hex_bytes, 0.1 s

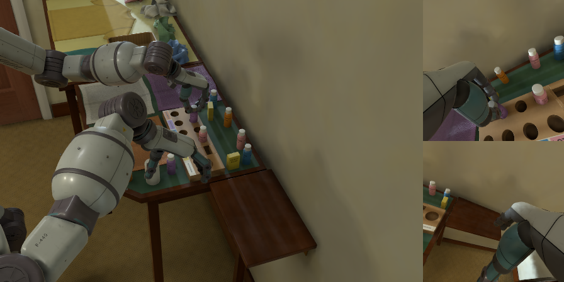R -63 901 846, 0 100 0, 100 0 5, 119, tips 21 -14 152, 30 130 154, 6 130 155. L -27 1042 1297, 0 100 0, -89 1 -45, 14, tips 22 -40 153, 30 -73 155, 6 -75 154. Base. Camera 1134, 2 68 73, 100 -3 0

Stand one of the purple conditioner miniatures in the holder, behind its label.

800800800800800800000800800800800800800800800800800800811800800800E56800800800800800800800800800800800800
